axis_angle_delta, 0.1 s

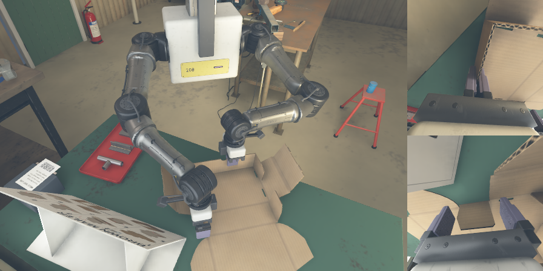R 697 -133 886, 0 0 -100, -100 -2 0, 92. L 508 16 893, 0 0 -100, 100 2 0, 3. Base. Camera 1081 -188 1605, -71 13 -70, 18 98 -1

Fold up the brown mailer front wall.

right position: -0.4 0.0 0.1
left position: 0.0 0.0 -0.6; rotation: -0.49 0.87 -0.05 0.4; gripper: 0.0
base: 0.0 0.0 0.0
